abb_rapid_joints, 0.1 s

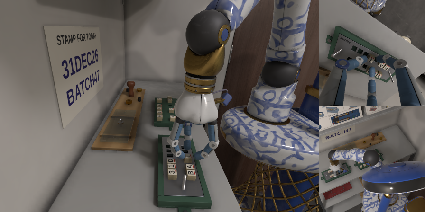R joints -43 24 -5 105 3 50 -54, 408 280 52, 1 0 -100, -1 100 0, 26, tips 0 -21 147, 18 11 147, -18 11 147. Torso joints 479. Base. Camera 492 611 307, -3 -91 -40, -100 0 5
MoveAbsJ [-42.7,24.4,-4.9,105.2,2.6,50.1,-53.8], vmax, fine, tool0;
g_MoveTo 26.4;
Set_thumb [0.0,-21.2,146.8];
Set_index [18.4,10.8,146.7];
Set_middle [-18.2,10.6,146.6];
Set_torso [478.9];
Set_base [0.0,0.0,0.0];

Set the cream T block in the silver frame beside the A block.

MoveAbsJ [-42.6,25.2,-4.8,105.6,2.7,49.0,-53.8], vmax, fine, tool0;
g_MoveTo 26.2;
Set_thumb [0.0,-20.6,147.0];
Set_index [18.2,10.8,146.7];
Set_middle [-17.9,10.4,146.5];
Set_base [0.1,-0.1,0.0];
